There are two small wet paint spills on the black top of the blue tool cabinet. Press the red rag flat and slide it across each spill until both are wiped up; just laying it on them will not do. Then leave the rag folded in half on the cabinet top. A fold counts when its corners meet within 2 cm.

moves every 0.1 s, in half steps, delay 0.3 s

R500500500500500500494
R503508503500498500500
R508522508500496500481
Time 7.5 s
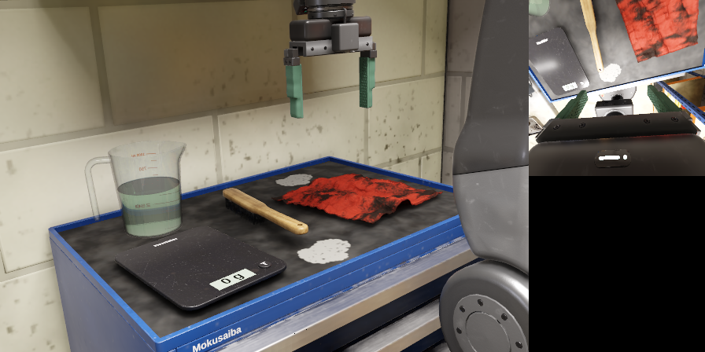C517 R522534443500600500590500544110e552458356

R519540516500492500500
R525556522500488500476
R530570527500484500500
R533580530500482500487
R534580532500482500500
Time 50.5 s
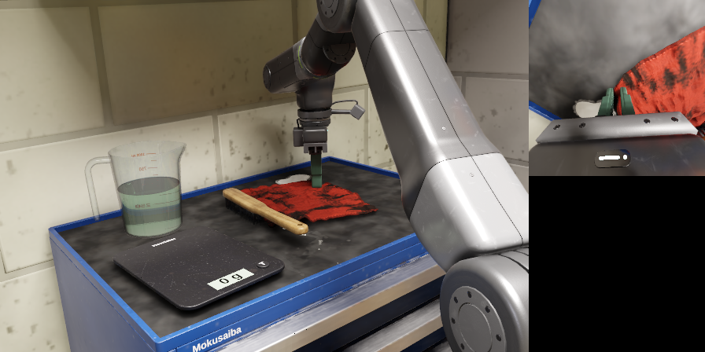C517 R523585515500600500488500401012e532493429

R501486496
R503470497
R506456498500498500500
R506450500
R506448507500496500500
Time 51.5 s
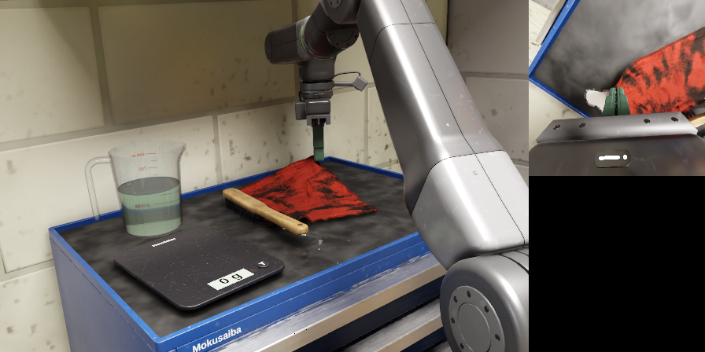C517 R525571517500600500493500400002e533490427

hold
hold
hold
R499498496
R499496496
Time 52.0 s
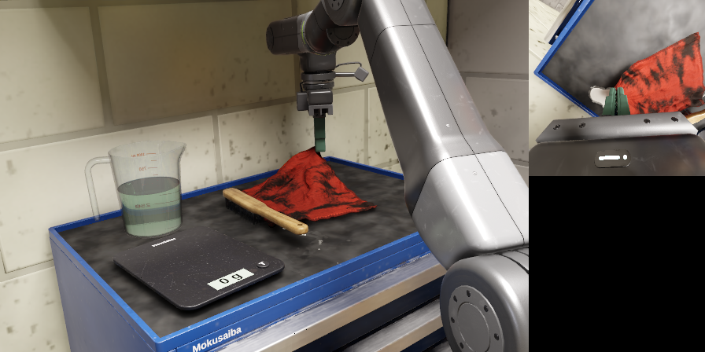C517 R526568518500600500495500400002e534490428

hold
hold
hold
hold
hold
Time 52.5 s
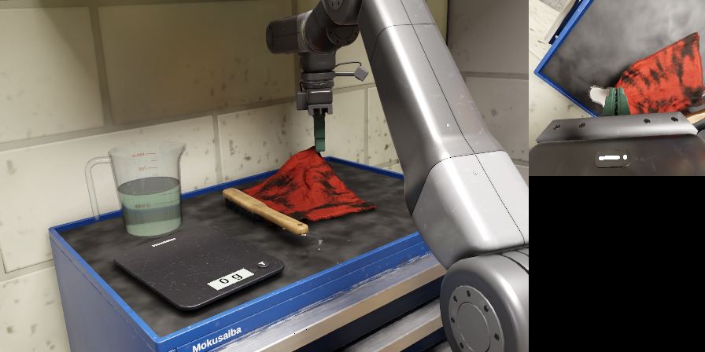C517 R526567518500600500495500400002e534490427

R495500514505494503500
R492500531507490504500
R493500541507486504500
R492502546510484506500
R488502547512484507500
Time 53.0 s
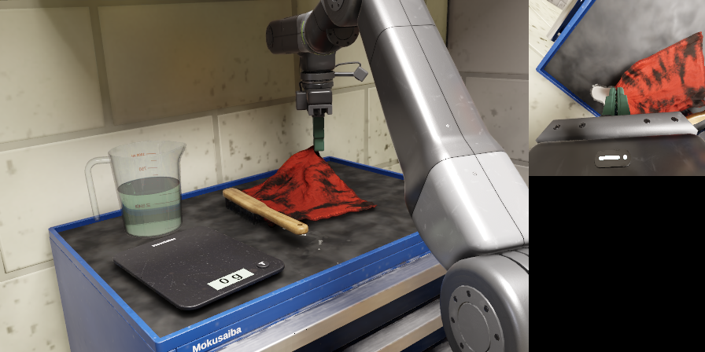C517 R525567520499600502498502400002e534491428

R486502547512482505500
R484504546512478505500
R483506544514476505500
R484506540514478505500
R484504533511482503500
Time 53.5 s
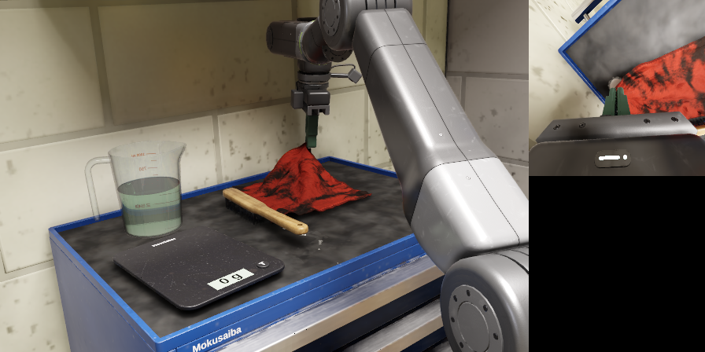C517 R522568534493599510514511402002e533499435

R491502519507488502500
hold
hold
hold
hold
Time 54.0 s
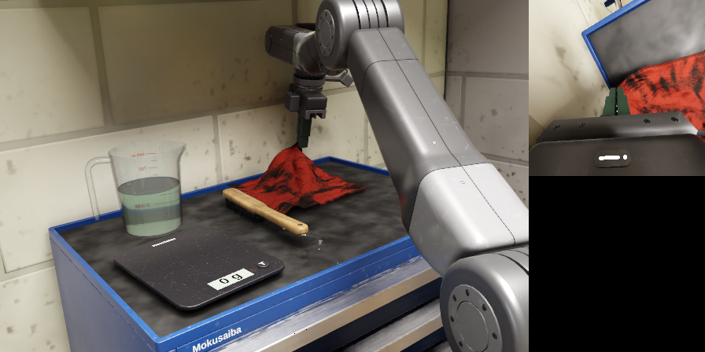C517 R518570543488598517529520406002e532505440

hold
R505512503
R510528508
R513536509
R512536507
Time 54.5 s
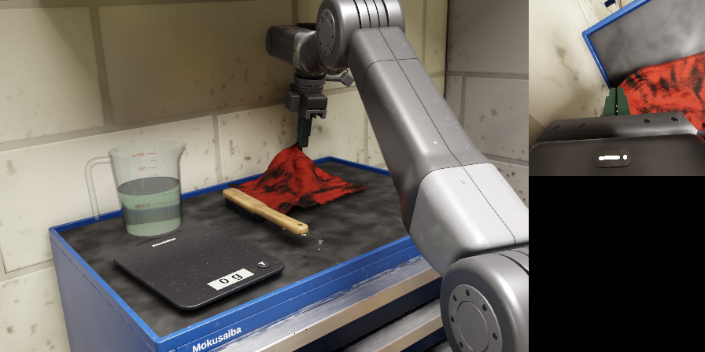C517 R518570543488598517529520406002e532505440

R510538508
R508534506500500500528
R504520501
R501508498
R501500496
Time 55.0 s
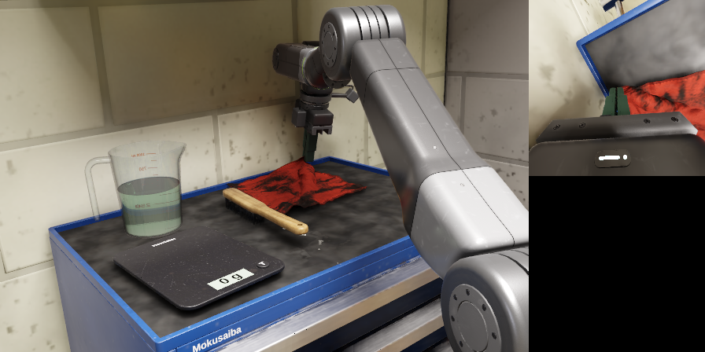C517 R522580545487598517529520406002e533510443

hold
R502496493
R502494493
R503478489499498498500
R502462485501494498506
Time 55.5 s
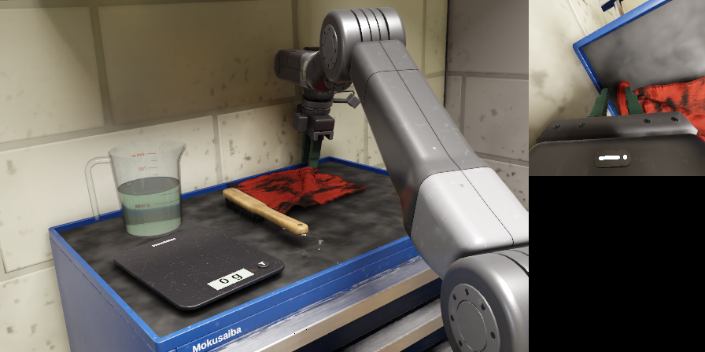C517 R522582545487598517529520406030e534510444

R498464484503482497500
R496478485503470495512
R494490487502464493500
R492494488502464493517
R492496488502464493500
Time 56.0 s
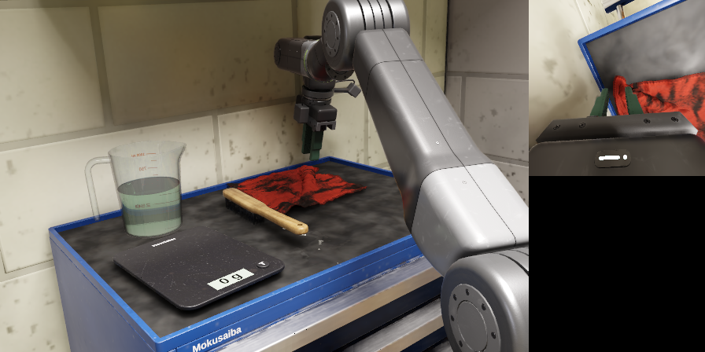C517 R523576543488598517538520410030e534506441

R492498488504464493505
R492500488504466493500
R492498488502466493506
R495498489502464493500
R495498489503464495505
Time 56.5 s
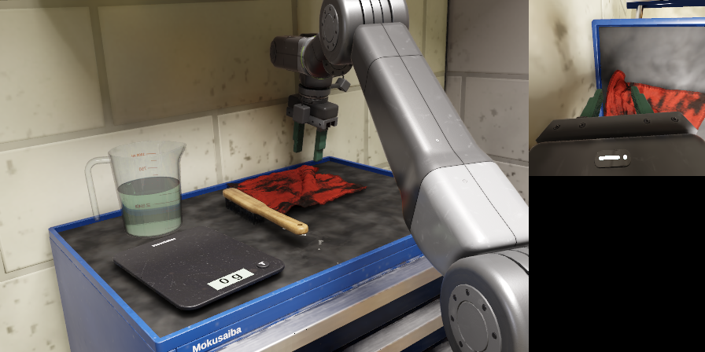C517 R521576540489598516568519429052e533504439

R492498488503464495500
R492500488502464493506
R493500489502466493500
R493500489503466495505
R493498489503464495500
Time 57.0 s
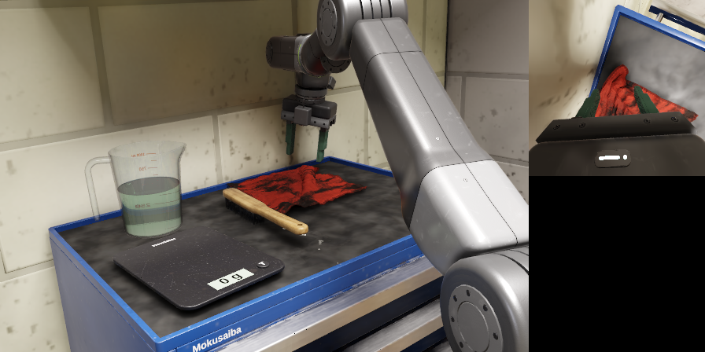C517 R519575537489598514589516457069e532502437

R492498488503464495505
R494498487503464495500
R495498489502464493506
R493500489502464493500
R493500489503464495505
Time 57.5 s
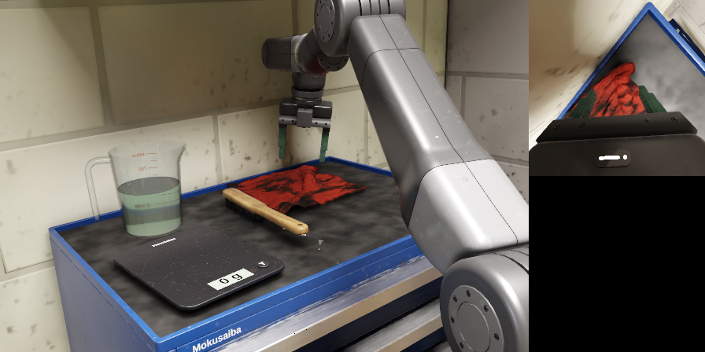C517 R517576535490599513599511489079e531500436

R495498489503466495500
R494500487503466495505
R492502488503464495500
R491502490503464495506
R491504490503464495500
